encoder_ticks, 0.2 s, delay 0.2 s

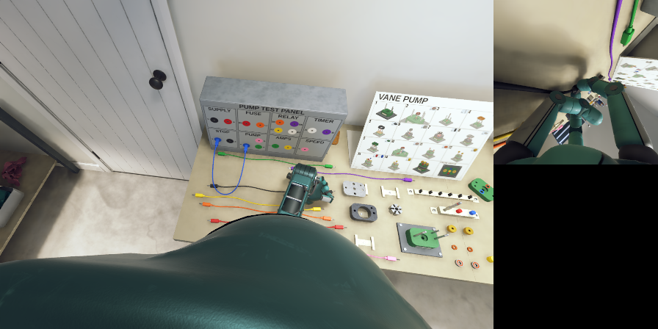R joints 6 13 71 -8 -78 53, 516 -151 857, 40 -65 -64, 34 -55 77, 20, tips 0 29 105, 10 6 148, -12 7 150. Torso joints 811. Base. Head 18 61. Camera 93 21 1688, 47 16 -87, 32 -95 0
2118,2198,2856,1957,1160,2654,20,0,29,105,10,6,148,-12,7,150,811,0,0,2048,2257,2737

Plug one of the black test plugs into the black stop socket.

2134,2188,2919,1961,1110,2625,6,0,29,105,-6,-3,138,5,-3,138,811,0,0,2048,2256,2737
